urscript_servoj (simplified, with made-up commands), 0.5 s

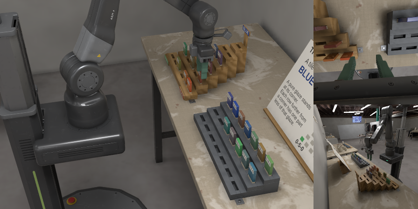R joints -17 31 98 0 50 16, 490 63 970, 0 0 -100, 0 -100 0, 45. Torso joints 487. Base. Camera 88 -1206 1802, 14 79 -59, 98 -20 -3
servoj([-0.2923, 0.5492, 1.7081, 0.0048, 0.8805, 0.2849])
rq_move(151)
set_torso([0.487])
set_base([0.000, 0.000, 0.0000])

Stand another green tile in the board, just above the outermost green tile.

servoj([-0.0061, 0.5641, 1.6606, -0.0031, 0.9141, 0.0037])
set_base([0.000, 0.000, -0.0003])
